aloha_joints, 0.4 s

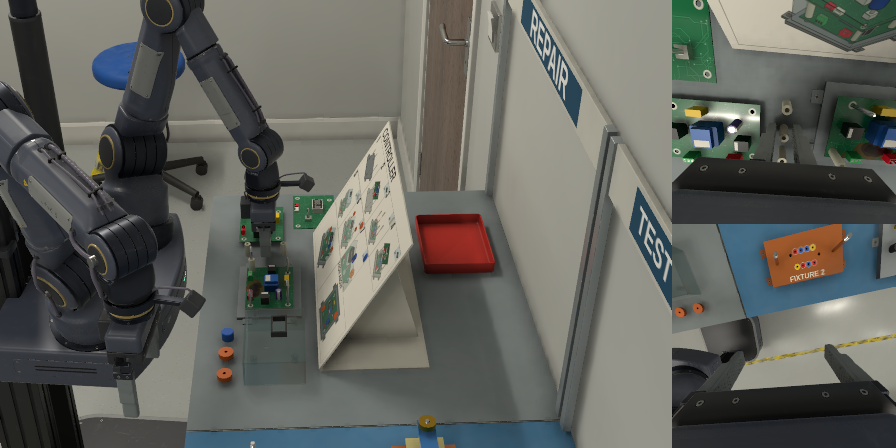R joints 30 -8 -13 96 -17 78 -41, 251 -497 1065, 0 0 -100, 0 -100 0, 110. L joints -48 30 -32 126 -7 34 31, 337 112 870, 0 0 -100, 11 -99 0, 22. Torso joints 481. Base. Camera 596 -1493 2002, -6 83 -55, 100 7 0
[-0.832, 0.518, -0.556, 2.204, -0.117, 0.597, 0.532, 0.20, 0.522, -0.136, -0.224, 1.679, -0.290, 1.358, -0.720, 1.00, 0.481, 0.000, 0.000, 0.000]

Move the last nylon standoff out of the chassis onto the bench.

[-0.944, 0.420, -0.613, 2.165, -0.132, 0.751, 0.675, 0.20, 0.522, -0.136, -0.225, 1.679, -0.290, 1.358, -0.721, 1.00, 0.481, 0.000, 0.000, 0.000]
